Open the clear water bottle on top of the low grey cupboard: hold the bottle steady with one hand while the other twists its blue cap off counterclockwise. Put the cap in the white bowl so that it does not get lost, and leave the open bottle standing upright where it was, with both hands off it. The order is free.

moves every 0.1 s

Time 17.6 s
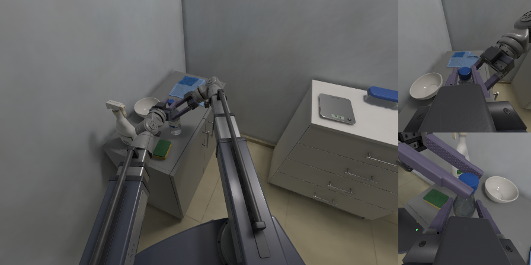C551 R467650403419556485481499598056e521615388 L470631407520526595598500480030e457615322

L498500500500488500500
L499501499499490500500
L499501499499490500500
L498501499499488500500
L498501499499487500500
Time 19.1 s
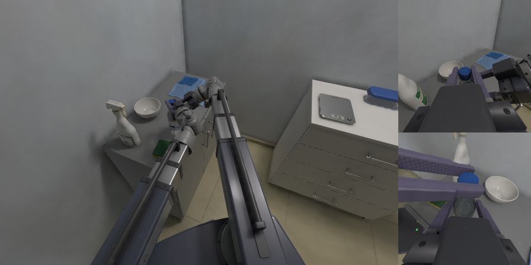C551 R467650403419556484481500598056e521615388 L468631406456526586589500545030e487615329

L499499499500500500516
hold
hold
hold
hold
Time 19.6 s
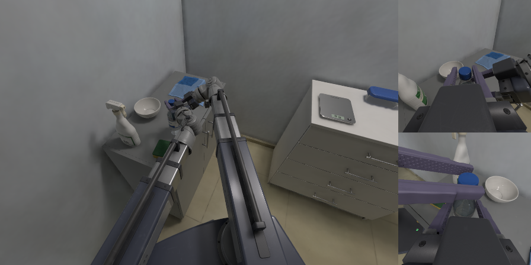C551 R467650403419556484481500598056e521615388 L468631406456526586589500545041e487615328

hold
L499500500500502500500
L500500501500509500500
L501500501500517500500
L501500500500523500500
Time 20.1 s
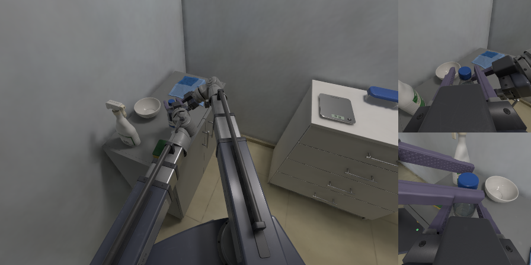C551 R467650403419556484481500598056e521615388 L469631406467526591594500534046e482615326

L502500500500524500500
L502499500500518500500
L501499500500514500500
L501499500500512500500
L501499499500511500500
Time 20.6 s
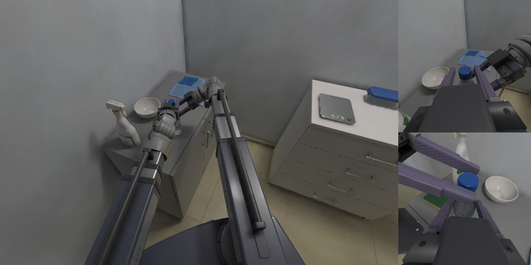C551 R467650403419556484481500598056e521615388 L470631406498526596600500502046e467615321

L501500499500511500500
L500499500500511500500
L501499500500510500500
L501499500500510500500
L501500499500511500500
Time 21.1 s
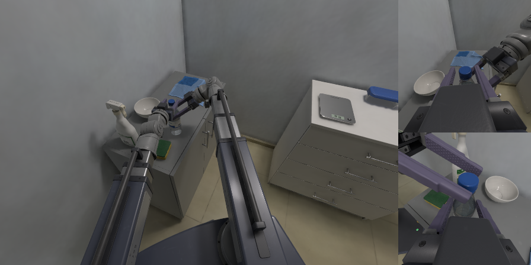C551 R467650403419556484481500598056e521615388 L470631406516526595599500483046e458615322

L502500499500514500500
L503499499500519500500
L503498500500523500500
L503498499501526500500
L502498498501526500500
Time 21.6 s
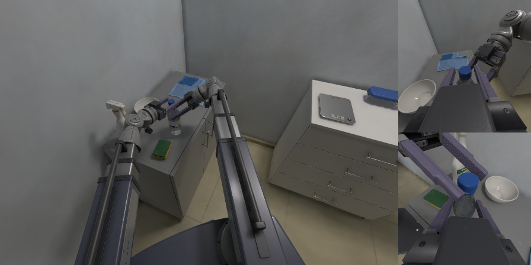C551 R468650403419556484481500598056e521615388 L471631406549526583586500449046e444615329

L501498498500522499500
L501499499500517499500
L501499499500509500500
hold
L501500499500501500500
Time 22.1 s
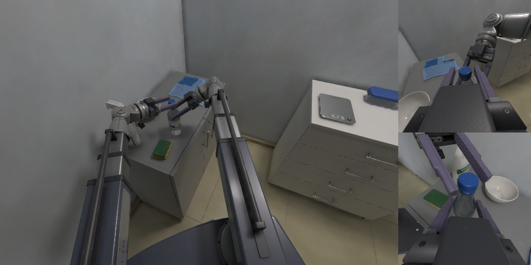C551 R468650403419556484481500598056e521615388 L472631405568526569571500429046e434615338

hold
hold
L499499500500500500460
L499499500500500500460
L500499500500500500460
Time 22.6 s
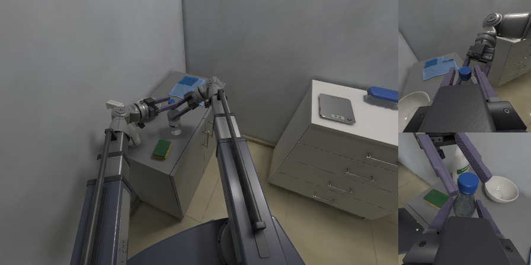C551 R467650403419556484481500598056e521615388 L472631406569526568570500429046e434615338

hold
hold
L499499499500500500462
hold
hold
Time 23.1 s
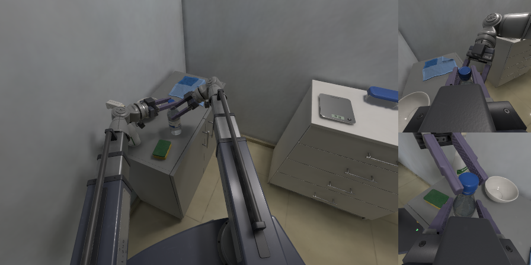C551 R467650403419556484481500598056e521615388 L472631405569526568570500429031e434615338

L500499500500498500500
L499499500500494500500
L499499500500489500500
L499500500500485500500
L499500501500483500500
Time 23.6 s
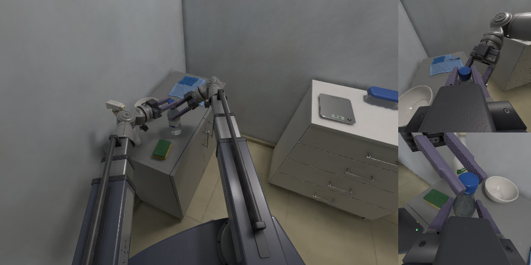C551 R467650403419556484481500598056e521615388 L472631406555526579582500443031e439615333

L498500501500482500500
L498500501500482500500
L497500500500482500500
L497500500500483500500
L498500500500485500500
